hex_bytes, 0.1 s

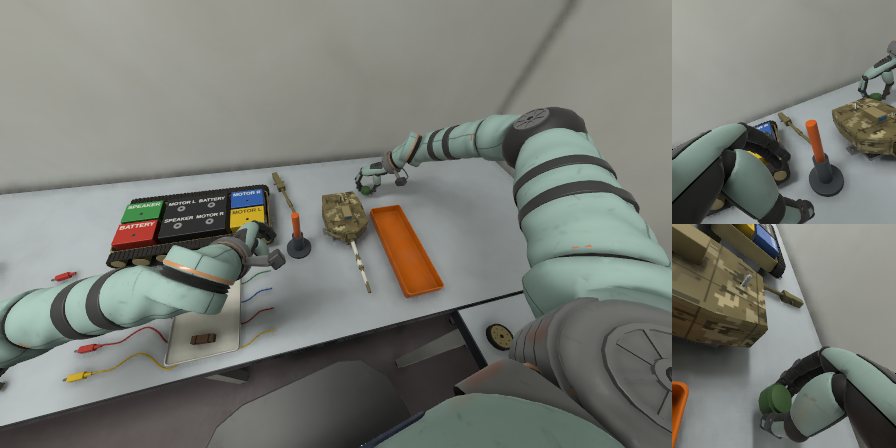R 132 507 544, 0 100 0, -91 0 41, 24, tips 12 21 105, 18 59 106, 4 57 105. L -102 396 242, 39 89 24, 38 7 -92, 46, tips 12 -10 104, 18 -69 105, 3 -69 105. Base. Head -22 43. Camera 1322, 5 79 61, 100 -6 0

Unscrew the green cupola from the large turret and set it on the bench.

803801827800800800E128008008008008008008008008008008008008008008006D3800800800800800800800800800800800800800800
